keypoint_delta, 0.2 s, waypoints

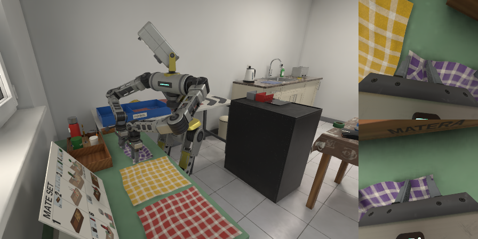R -390 577 1039, -6 100 -4, -63 -1 78, 40. L -267 577 885, -6 100 -4, -62 -1 78, 40. Base. Camera 592, 0 35 94, 100 1 0

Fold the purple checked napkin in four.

R497500504503500496497500503 L503500496497500503503500496 B500500500
